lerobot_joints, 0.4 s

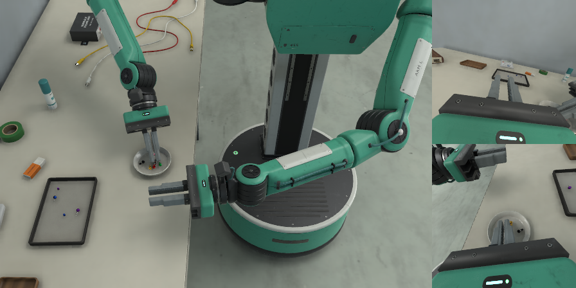R joints 95 111 -130 134 -157 17 45, 408 -437 29, 78 23 -59, 28 -96 0, 4. L joints 49 -16 -68 58 121 -16 99, 570 -411 93, 16 -99 1, -99 -16 0, 18. Torso joints 573. Camera 1078 -270 830, -67 -1 -75, -2 100 0
{"right_j1.pos": 95.2, "right_j2.pos": 111.2, "right_j3.pos": -130.3, "right_j4.pos": 133.7, "right_j5.pos": -156.7, "right_j6.pos": 16.6, "right_j7.pos": 45.2, "right_grip.pos": 3, "left_j1.pos": 49.4, "left_j2.pos": -15.5, "left_j3.pos": -68.0, "left_j4.pos": 58.4, "left_j5.pos": 121.4, "left_j6.pos": -16.4, "left_j7.pos": 99.0, "left_grip.pos": 16, "t1.pos": 572.6}

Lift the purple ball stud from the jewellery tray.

{"right_j1.pos": 95.1, "right_j2.pos": 111.3, "right_j3.pos": -130.1, "right_j4.pos": 133.9, "right_j5.pos": -156.7, "right_j6.pos": 17.1, "right_j7.pos": 45.1, "right_grip.pos": 13, "left_j1.pos": 49.4, "left_j2.pos": -15.5, "left_j3.pos": -68.1, "left_j4.pos": 58.5, "left_j5.pos": 121.4, "left_j6.pos": -16.4, "left_j7.pos": 99.0, "left_grip.pos": 16, "t1.pos": 572.6}
